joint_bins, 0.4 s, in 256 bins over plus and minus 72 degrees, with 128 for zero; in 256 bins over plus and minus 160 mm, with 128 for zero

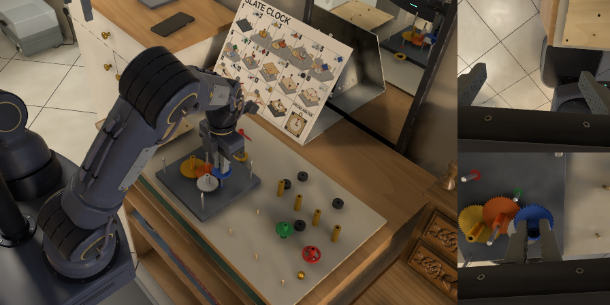R joints -5 27 5 108 -28 52 29, 432 -169 104, 0 0 -100, 1 -100 0, 13. L joints 7 -1 4 88 -20 92 -4, 364 340 338, 0 0 -100, 0 -100 0, 110. Torso joints 480. Base. Camera -46 -748 914, 46 53 -71, 76 -65 1

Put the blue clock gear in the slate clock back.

128 129 128 129 128 127 128 1 128 128 128 128 128 128 128 255 128 128 128 128
